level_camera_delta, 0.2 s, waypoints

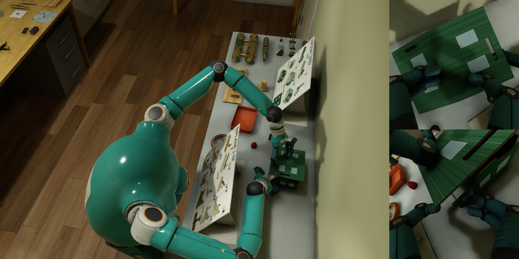R 302 1356 878, 38 65 66, 58 39 -71, 45, tips 0 -32 129, 12 30 130, -12 31 130. L 372 1300 936, 26 90 -35, -67 -9 -73, 46, tips 0 32 129, 12 -30 131, -12 -32 131. Base. Camera 1393, -1 76 65, 100 2 0

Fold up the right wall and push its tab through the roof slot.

R501501501499500501499t500500500i500500501m500499500 L498515498506501496504t500499501i500500500m500492507 B500500500
